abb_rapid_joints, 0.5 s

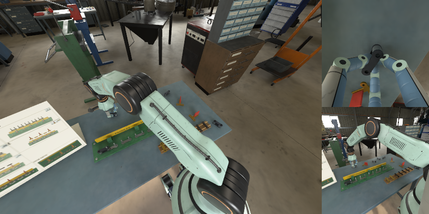R joints -25 50 60 -4 62 44, 573 274 27, 0 0 -100, 95 -31 0, 1, tips 0 -15 146, 5 2 146, -6 2 146. Torso joints 261. Base. Head -28 52. Camera 40 175 642, 54 -29 -79, -47 -88 0
MoveAbsJ [-24.8,50.4,60.1,-4.0,61.5,44.4], vmax, fine, tool0;
g_MoveTo 1.3;
Set_thumb [0.0,-14.6,145.9];
Set_index [4.8,1.6,146.2];
Set_middle [-6.0,2.2,145.9];
Set_torso [260.8];
Set_base [0.0,0.0,0.0];
Set_head [-28.0,52.0];

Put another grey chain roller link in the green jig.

MoveAbsJ [-25.1,47.4,58.7,-3.9,66.0,44.3], vmax, fine, tool0;
g_MoveTo 5.6;
Set_thumb [0.0,0.2,137.9];
Set_index [-14.2,-8.2,131.1];
Set_middle [12.8,-7.6,131.8];
